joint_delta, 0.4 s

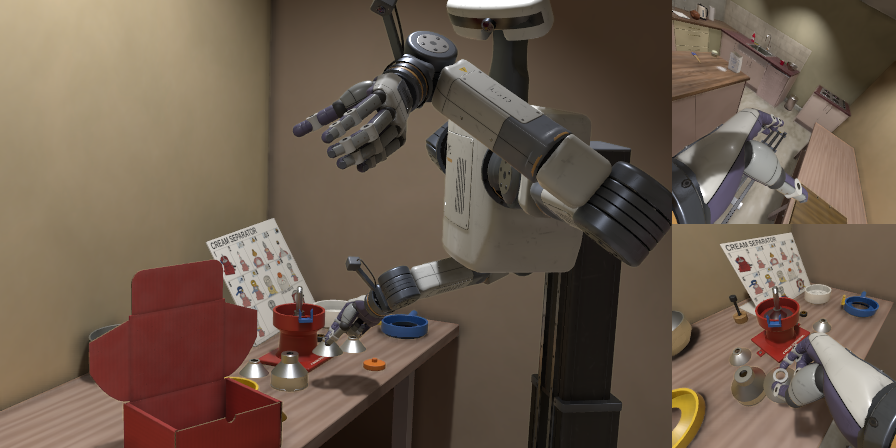R joints -42 27 -10 131 -40 -80 144, 290 -369 109, 63 -8 -77, -14 -99 0, 10, tips 15 30 124, 16 66 125, 6 44 66, -10 41 59, -21 40 53. L joints 2 88 35 131 42 -106 138, 447 513 625, 87 16 -46, 19 -98 1, 96, tips 15 12 123, 21 -106 124, 4 -106 125, -13 -107 122, -28 -104 102. Torso joints 841. Base. Camera 596 1618 723, -15 -97 -18, -99 15 3

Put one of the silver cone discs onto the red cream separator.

R504571647586664443425490t501507498i501493498m500501498r500501498l500501499 L500504500498503501502500 T499 B500500500
